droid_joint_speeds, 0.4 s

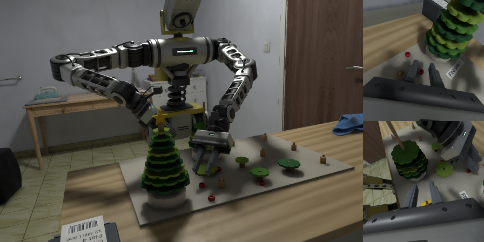R joints 72 73 -94 114 -67 38 -54, 404 -186 126, 19 68 -71, 97 -26 0, 29. L joints 73 -7 -110 45 -99 12 10, 597 -170 63, 49 -64 -59, -80 -61 0, 29. Torso joints 423. Base. Camera 1219 -460 377, -91 34 -24, 37 93 -6

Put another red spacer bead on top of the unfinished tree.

[0.00, 0.00, 0.00, 0.00, 0.00, 0.00, 0.00, 0.74, 0.01, -0.01, -0.04, -0.01, -0.08, -0.02, 0.13, 0.74, -0.001, 0.000, 0.000, 0.000]
